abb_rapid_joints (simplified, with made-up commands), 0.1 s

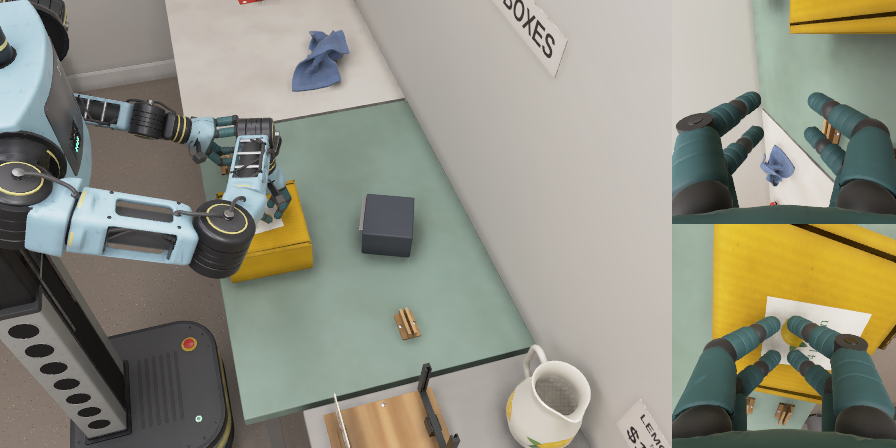R joints 66 14 -93 87 66 -80 -119, 428 7 106, 3 0 -100, -97 -25 -3, 5, tips 18 -11 132, 19 10 131, -19 11 131, -19 -11 132. L joints -33 25 -22 133 -32 -44 47, 405 175 151, 86 -3 -50, -50 1 -87, 40, tips 18 28 131, 19 -28 131, -19 -28 131, -19 28 131. Torso joints 832. Base. Camera 349 -856 1107, 16 61 -78, 97 -26 0
T_ROB_R: MoveAbsJ [66.5,14.1,-93.4,86.9,65.9,-79.6,-118.8], v10, fine, tool0;
T_ROB_R: g_MoveTo 5.0;
T_ROB_R: Set_thumb [18.1,-10.7,131.7];
T_ROB_R: Set_index [18.6,10.5,131.3];
T_ROB_R: Set_middle [-18.6,10.7,131.5];
T_ROB_R: Set_ring [-18.6,-10.9,131.6];
T_ROB_L: MoveAbsJ [-33.3,25.1,-22.0,133.2,-32.3,-43.7,47.2], v10, fine, tool0;
T_ROB_L: g_MoveTo 40.0;
T_ROB_L: Set_thumb [18.4,28.3,131.2];
T_ROB_L: Set_index [18.6,-27.8,131.4];
T_ROB_L: Set_middle [-18.6,-27.9,131.5];
T_ROB_L: Set_ring [-18.6,28.2,131.1];
Set_torso [832.4];
Set_base [0.0,0.0,0.0];

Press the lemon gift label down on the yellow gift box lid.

T_ROB_R: MoveAbsJ [65.8,15.4,-94.2,91.2,65.1,-80.0,-115.7], v200, fine, tool0;
T_ROB_R: Set_thumb [18.8,-10.7,131.1];
T_ROB_R: Set_index [18.6,10.7,131.1];
T_ROB_R: Set_middle [-18.6,10.6,131.6];
T_ROB_R: Set_ring [-18.6,-11.3,130.9];
T_ROB_L: MoveAbsJ [-33.5,25.1,-22.0,133.2,-32.4,-43.6,47.3], v10, fine, tool0;
T_ROB_L: g_MoveTo 40.1;
T_ROB_L: Set_index [18.6,-27.9,131.3];
T_ROB_L: Set_middle [-18.6,-28.0,131.4];
T_ROB_L: Set_ring [-18.6,28.2,131.0];
Set_base [0.0,-0.1,0.0];
